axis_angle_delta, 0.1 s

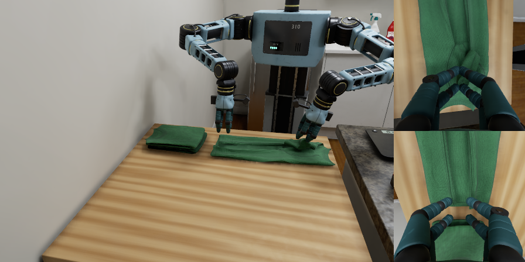R 512 -139 934, 6 1 -100, 98 20 6, 23, tips 19 -20 131, 19 20 131, -19 20 131, -19 -20 131. L 463 150 926, -5 -30 -95, -98 -15 10, 0, tips 19 5 131, 19 -5 132, -19 -7 130, -19 7 130. Base. Camera 1530 210 1425, -82 -38 -43, -41 91 -2

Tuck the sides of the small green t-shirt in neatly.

right position: 0.0 0.0 0.0; gripper: 2.4; thumb: 0.0 0.0 0.0; index: 0.0 0.0 0.0; middle: 0.0 0.0 0.0; ring: 0.0 0.0 0.0
left position: 1.4 0.2 -0.6; rotation: 0.21 0.82 -0.54 2.8; thumb: 0.0 -1.9 -1.2; index: 0.0 3.0 -2.1; middle: 0.0 2.5 -1.6; ring: 0.0 -2.6 -1.6
base: 0.0 0.0 0.0
